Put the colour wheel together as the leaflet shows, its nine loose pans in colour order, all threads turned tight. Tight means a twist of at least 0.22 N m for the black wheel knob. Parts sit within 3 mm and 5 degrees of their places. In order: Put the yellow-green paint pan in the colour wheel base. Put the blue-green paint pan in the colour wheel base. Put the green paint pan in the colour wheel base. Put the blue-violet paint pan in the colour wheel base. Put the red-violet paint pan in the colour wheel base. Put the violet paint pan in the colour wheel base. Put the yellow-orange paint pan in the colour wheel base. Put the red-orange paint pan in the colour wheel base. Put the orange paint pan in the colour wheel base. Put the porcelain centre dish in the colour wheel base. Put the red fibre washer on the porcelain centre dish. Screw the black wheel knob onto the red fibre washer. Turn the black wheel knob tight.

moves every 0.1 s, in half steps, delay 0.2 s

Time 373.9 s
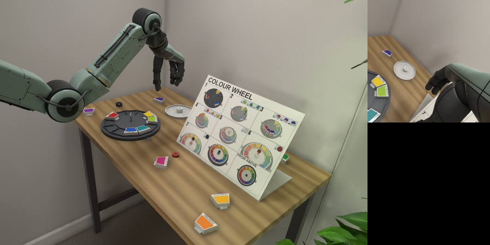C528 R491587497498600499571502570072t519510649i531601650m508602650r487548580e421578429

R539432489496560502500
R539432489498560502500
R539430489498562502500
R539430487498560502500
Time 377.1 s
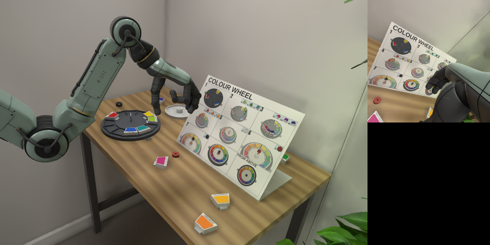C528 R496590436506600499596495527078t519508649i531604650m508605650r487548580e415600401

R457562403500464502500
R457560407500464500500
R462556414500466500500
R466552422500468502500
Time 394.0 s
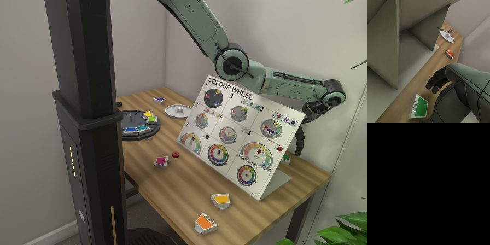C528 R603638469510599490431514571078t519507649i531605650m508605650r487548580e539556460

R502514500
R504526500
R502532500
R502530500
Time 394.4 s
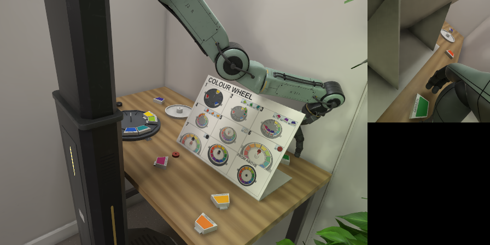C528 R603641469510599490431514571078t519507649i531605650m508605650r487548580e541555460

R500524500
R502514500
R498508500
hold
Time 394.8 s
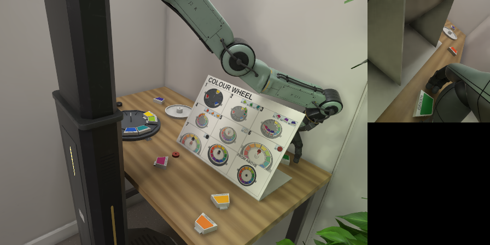C528 R604647469510599490431514571078t519507649i531605650m508605650r487548580e544552460

hold
R500502500
hold
Rt500503500i500498500m500498500
Rt500507500i500494500m500495500
Rt500510500i500491500m500491500
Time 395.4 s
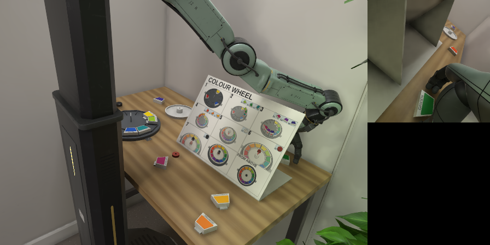C528 R604647469510599490431514571078t519507649i531604650m508605649r487548580e544552460

Rt500511500i500488500m500490500
Rt500511500i500488500m500489500
Rt500510500i500489500m500489500
Rt500509500i500489500m500489500
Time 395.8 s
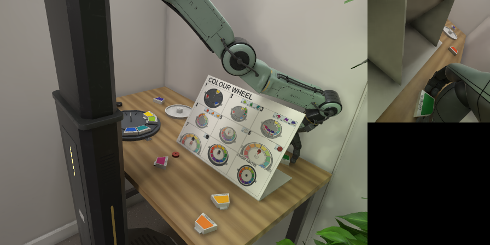C528 R604647469510599490432514571053t519520649i531592650m508593650r487548580e544552460

Rt500497500i500501500m500489500
Rt501504499i499499499m500500499r500500499
Rt501511498i499497499m500500499r500500496
Rt501517497i499493499m500501499
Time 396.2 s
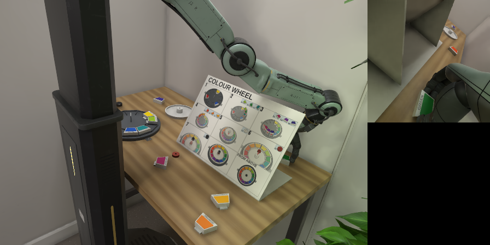C528 R604647469510599490432514571045t519521649i531587650m508583650r487548580e544552460

R500494500t501513497m499496498r500500496
R500488500t501514497i499490498m499493498r500500497
R500478500t502513498i499489498r500500497
R498470500m500494499r500500497
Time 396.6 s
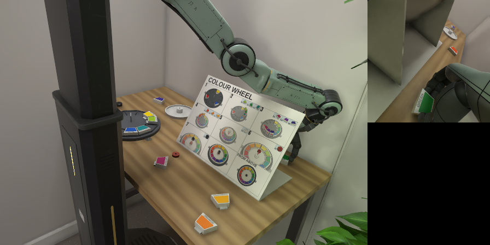C528 R604646469510599490431514571041t519526648i530588650m508585649r487549575e543553460

R500466500r500501497
R500470500
R500482500t500508499i500495500m500495500r500501497
Ri500496500r500501497
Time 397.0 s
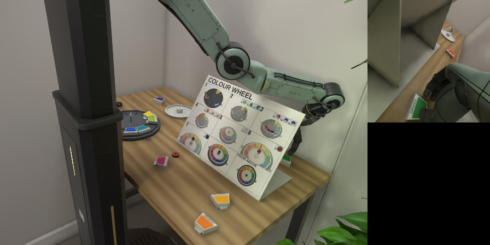C528 R604639469510599490432514571021t521538646i529578648m508579648r487549571e540556460

Rt498493503i501503502m500502502r500499509
Rm500503502
Rt499499501i501501501m500499501r500499508
R500496500t500496500i500502500m500502500r500500503
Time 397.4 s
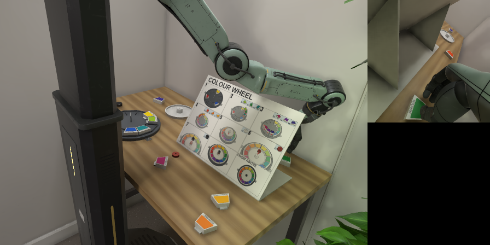C528 R604638469510599490432514571024t519535648i530579650m508579650r487548577e539556460

R500488500t500493500i500505500m500506500
R498484500t500488500i500510500m500511500
R498490500t500488500i500511500m500511500
Rt500488500i500511500m500511500
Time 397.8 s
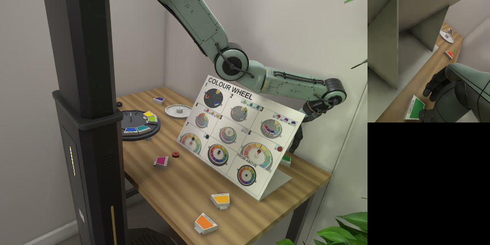C528 R604636469510599490432514571032t519531649i530582650m508582650r487548580e539556460

Rt500489500i500511500m500511500
Rt500489500i500511500m500511500
Rt500490500i500510500m500510500
hold
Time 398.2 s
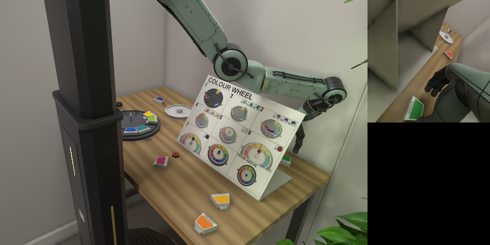C528 R603636469510599490432514572064t519515649i531598650m508598650r487548580e539557460

hold
R502496498t500502500i500499500m500499500
R513486487506494500500t500504500i500496500m500496500
R522476474512488501500t501506500i500498500m500498500r500500499
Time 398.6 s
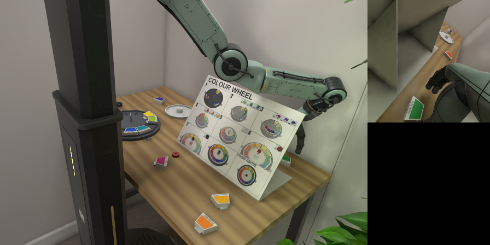C528 R603636469510599490432514571077t519508649i531604650m508604650r487548580e539557460

R519482463516486499500t500501500r499500500
R507496461516486497500t500501500i500499500m500499500r499500500
R489506491500484498500t500499500r500500501
R480512524482484499500r501500500
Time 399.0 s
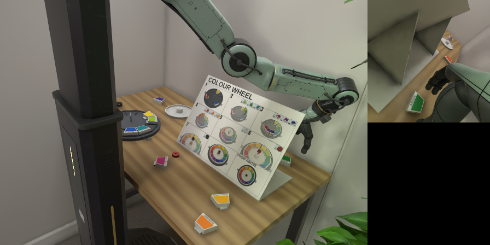C528 R607632463511599500426508566070t519513649i531602650m508602650r486548580e544552456

R482524531480490501500
R491532521488496501500
R499522508
hold
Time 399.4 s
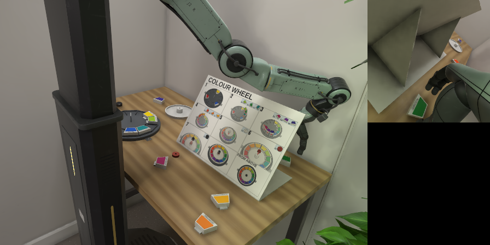C528 R604636466511599492420513558069t519512649i531601650m508601650r487548580e542554459

hold
hold
hold
hold
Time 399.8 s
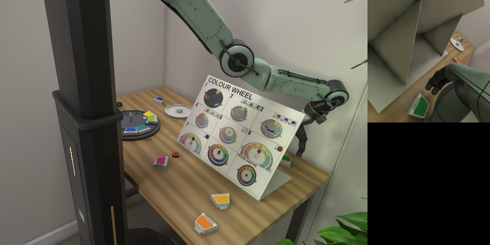C528 R604638466511599492420514558069t519512649i531601650m508601650r487548580e543554460

hold
R502500500
hold
hold
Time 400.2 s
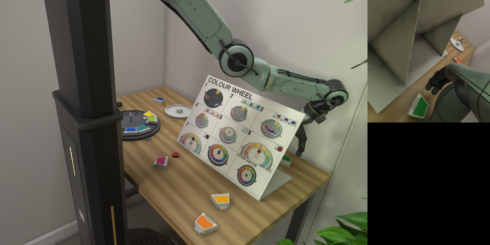C528 R604638466511599492420514558069t519512649i531601650m508601650r487548580e543553460

hold
R498514500
R496528498500502500500
R496532498
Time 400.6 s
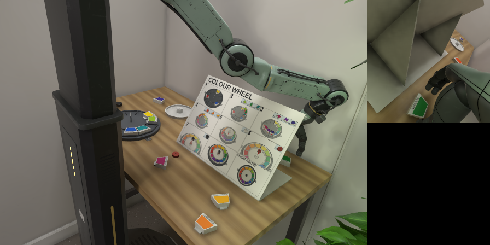C528 R604638467512599492420514558069t519512649i531601650m508601650r487548580e543553460

R498532500
R500524502
R502514502
R500508500
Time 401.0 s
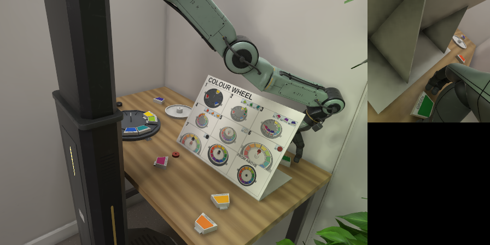C528 R603646466511599492420514559069t519512649i531601650m508601650r487548580e545551460

hold
hold
Rt500503500i500496500m500497500
Rt500507500i500493500m500493500
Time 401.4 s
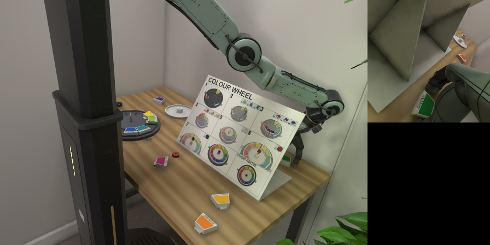C528 R603647466511599492420514559069t519512649i530601650m508601650r487548580e547549460

Rt500510500i500490500m500490500
Rt500511500i500489500m500489500
Rt500510500i500489500m500489500
Rt500509500i500489500m500489500
Rt500500499i500499500m501500500
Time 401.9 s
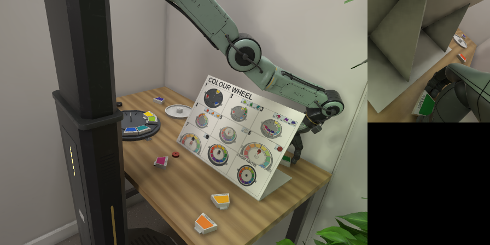C528 R603647466511599492420514559048t519522649i530590650m508589650r487548580e547549460

Rt501506499i499497499m500501499r500500498
Rt502513497i499495498m500499498r500500496
Rt502515497i499493498m500495498
R500496500t502515497i499490498m500493498r500500496
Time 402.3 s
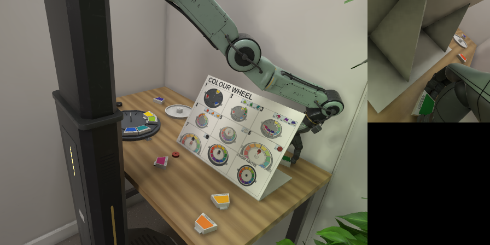C528 R603647466511599492420514559045t519523649i531589650m508585649r487548579e547549460

R500490500r500500497
R500482500r500500497
R498474500m500495499r500500497
R498470500r500501497
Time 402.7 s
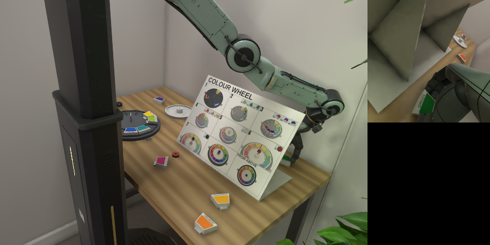C528 R604646466511599492420514559042t519525648i531589650m508584649r487548574e546550460

R500468500r500501497
R500476500
R500488500r499501498
hold
